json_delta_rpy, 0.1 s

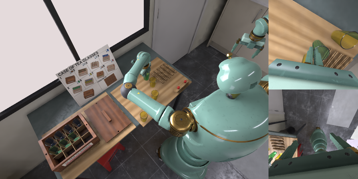R 341 -361 317, 1 0 -100, -74 -67 -1, 110. L 575 207 86, 4 -6 -100, 56 -82 7, 6. Base. Camera -94 494 1066, 50 -14 -85, -35 -94 -5

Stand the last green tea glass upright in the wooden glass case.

{"left": {"position": {"x": 0.1, "y": -0.1, "z": 2.6}, "grip": 0.00}}
